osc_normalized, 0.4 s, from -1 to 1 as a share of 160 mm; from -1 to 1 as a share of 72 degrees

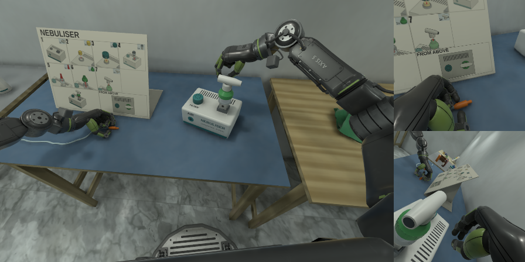R 601 -145 154, 18 24 -95, 38 87 30, 4, tips 15 37 124, 24 57 125, 6 56 126, -10 40 66, -21 39 60. L 523 286 -3, -6 -54 -84, -99 16 -4, 11, tips 18 -27 105, 18 -62 108, 6 -44 75, -10 -40 66, -22 -39 60. Base. Camera 97 -6 491, 62 -5 -78, -8 -100 0

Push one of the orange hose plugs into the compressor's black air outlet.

[0.002, -0.001, -0.001, 0.000, 0.000, 0.000, 0.91, 0.000, 0.000, 0.000, 0.000, 0.000, 0.000, 0.000, 0.000, 0.000, 0.000, 0.000, 0.000, 0.000, 0.000, 0.000, 0.000, 0.000, 0.000, 0.000, 0.000, 0.000, 0.78, 0.000, 0.000, 0.000, 0.003, 0.037, 0.001, 0.000, 0.000, 0.000, 0.000, 0.000, 0.000, 0.000, 0.000, 0.000, 0.000, 0.000, 0.000]
